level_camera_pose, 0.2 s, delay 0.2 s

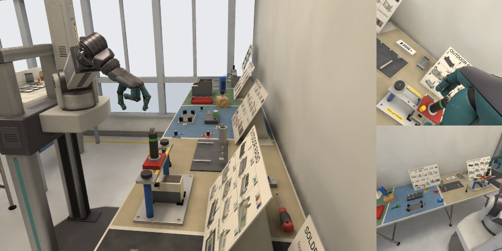R -191 255 921, 0 100 0, 99 0 -14, 60, tips 15 10 122, 24 85 123, 6 85 123, -9 31 78, -18 32 70. Base. Camera 587, -1 34 94, 100 3 0
R452564480500600500599500486060t500500500i500500500m500500500r500500500l500500500 B500500500

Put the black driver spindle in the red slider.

done
